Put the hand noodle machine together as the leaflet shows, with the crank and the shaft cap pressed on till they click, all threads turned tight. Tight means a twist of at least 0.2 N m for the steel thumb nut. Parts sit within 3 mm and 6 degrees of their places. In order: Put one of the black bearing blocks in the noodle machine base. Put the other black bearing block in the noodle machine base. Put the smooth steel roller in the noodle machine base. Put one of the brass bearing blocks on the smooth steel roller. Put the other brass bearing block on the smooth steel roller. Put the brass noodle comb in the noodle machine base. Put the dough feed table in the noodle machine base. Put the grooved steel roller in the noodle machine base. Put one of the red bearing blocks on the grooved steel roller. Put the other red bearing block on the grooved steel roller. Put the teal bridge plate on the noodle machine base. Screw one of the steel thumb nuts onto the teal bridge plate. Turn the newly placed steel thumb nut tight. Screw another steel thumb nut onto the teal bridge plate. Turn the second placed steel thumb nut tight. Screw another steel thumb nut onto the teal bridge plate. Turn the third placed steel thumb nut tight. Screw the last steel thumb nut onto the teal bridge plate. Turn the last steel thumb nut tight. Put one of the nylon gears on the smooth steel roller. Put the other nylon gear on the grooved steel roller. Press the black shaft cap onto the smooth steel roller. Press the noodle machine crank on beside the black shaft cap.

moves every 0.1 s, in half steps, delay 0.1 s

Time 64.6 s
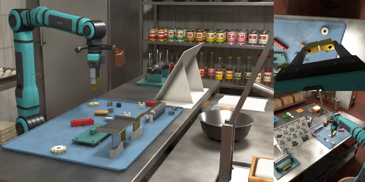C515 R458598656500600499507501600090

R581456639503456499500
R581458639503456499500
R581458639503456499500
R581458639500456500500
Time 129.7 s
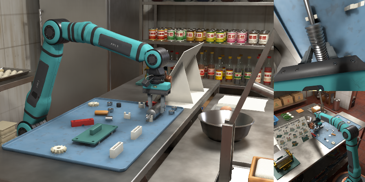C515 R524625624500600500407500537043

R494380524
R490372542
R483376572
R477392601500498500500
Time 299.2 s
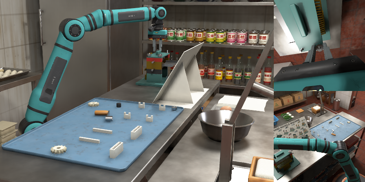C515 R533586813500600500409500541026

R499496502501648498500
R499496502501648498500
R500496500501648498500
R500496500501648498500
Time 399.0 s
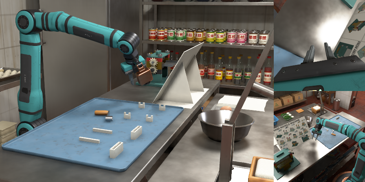C515 R502609690515590542587468538033

R448500336467444490500
R448500336468444492500
R449500334470442493500
R449498334470442493503
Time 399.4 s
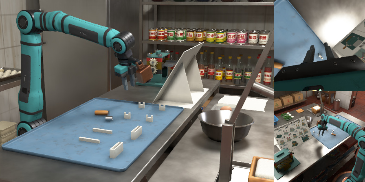C515 R494609663510595529568472568033

R449498334471442496500
R448498336471440499500
R448498336470440500500
R449500338471440503500
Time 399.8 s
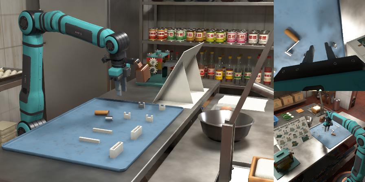C515 R486609637506598517541482589036

R453508347473446504500
R459520366478452504500
R469534407484466505500
R482542448
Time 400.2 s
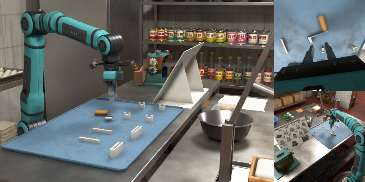C515 R478610612502600504512496599036

R492534480
hold
R500506500
hold
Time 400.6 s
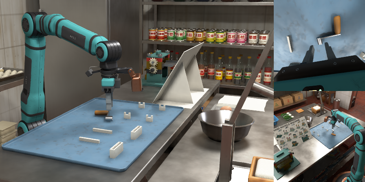C515 R476616605500600501504499600036

hold
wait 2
R500498504
R502498505
hold
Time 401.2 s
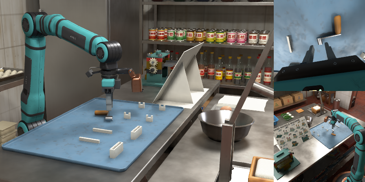C515 R476617605500600500504500600036

hold
hold
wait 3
R498514504
R500530504
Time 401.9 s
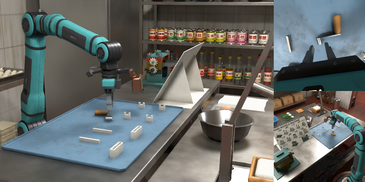C515 R476617605500600500504500600036

R501548503
R501556503
R501552503
R498540504
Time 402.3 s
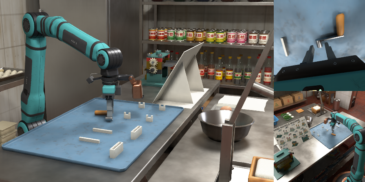C515 R476624605500600500504500600036

R494524503
R490510502
hold
hold
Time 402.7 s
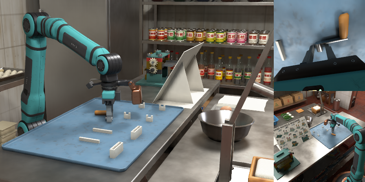C515 R476629606500600500504500600036

hold
R498498504500498500464
hold
hold
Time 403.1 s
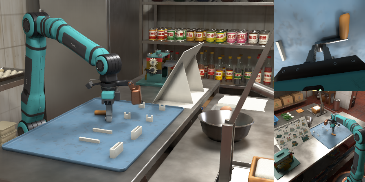C515 R475629606500600500504500600022

hold
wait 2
R499478502
R499456506499500497500
R499426524497496494500
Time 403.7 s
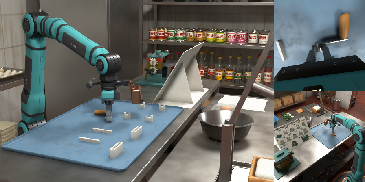C515 R475628606500600500503500600021

R498410548495490488500
R498418587490482479500
R498438621486474470500
R498458643483468464500
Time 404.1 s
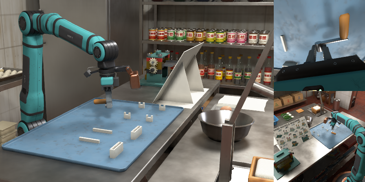C515 R475615614508600497497504600021

R499470655480466460500
R501474658478464459500
R505476660476464460500
R508476662473466461500
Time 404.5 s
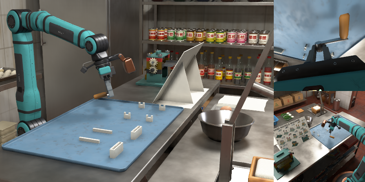C515 R476610639530595489480518596021

R513476662470466462500
R518474660468466461500
R524474659467466463500
R528474654466468462500
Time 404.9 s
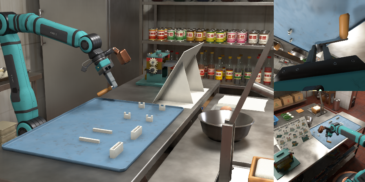C515 R478607664551583480469540586021

R533474650465470464500
R537474641466474466500
R541474629466476469500
R543476621467478472500
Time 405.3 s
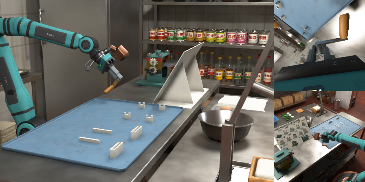C515 R483603687569567474466562571021

R548476612467480472500
R550478607468482475500
R554478605468484475500
R559478603467486476500
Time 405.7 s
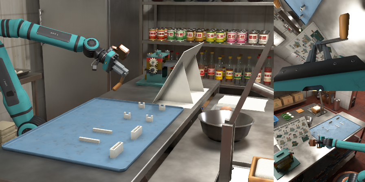C515 R491599705581551470470578554021

R567476602465486475500
R574472606462486474500
R584470616457486469500
R590468626454488467500
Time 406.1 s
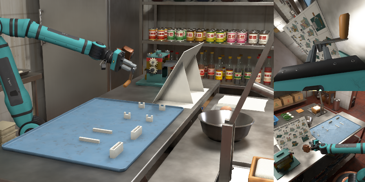C515 R502596721588534468478591535021

R594468632450490465500
R588476634453492469500
R578492628462494474500
R561508613473496482500
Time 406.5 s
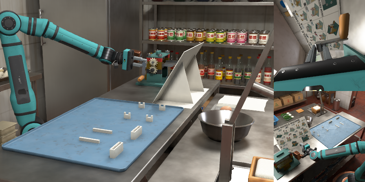C515 R517592742594510466493599510021

R542514589
R526512563492500494500
hold
R503502515
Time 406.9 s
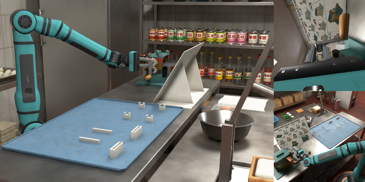C515 R524595756594501467499600501021

hold
hold
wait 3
R496496495
hold
